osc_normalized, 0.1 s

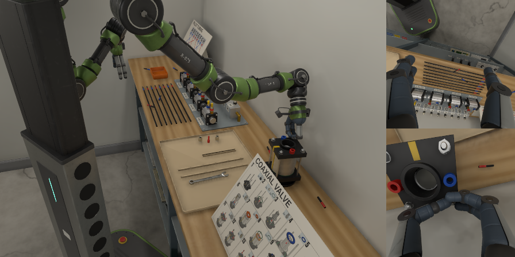R 569 -539 1030, 0 0 -100, 70 71 0, 0, tips 0 -7 129, 12 0 126, -12 14 131. L 414 320 1136, 0 0 -100, 42 91 0, 126, tips 0 75 145, 12 -74 147, -12 -74 147. Base. Camera -518 -900 1780, 65 52 -55, 63 -78 1

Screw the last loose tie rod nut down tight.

[0.000, 0.000, 0.000, 0.002, -0.002, -0.007, 1.00, 0.000, 0.007, -0.004, 0.000, -0.008, 0.000, 0.000, 0.000, 0.000, 0.000, 0.000, 0.000, 0.000, 0.000, 0.000, -1.00, 0.000, 0.000, 0.000, 0.000, 0.000, 0.000, 0.000, 0.000, 0.000, 0.000, 0.000, 0.000]
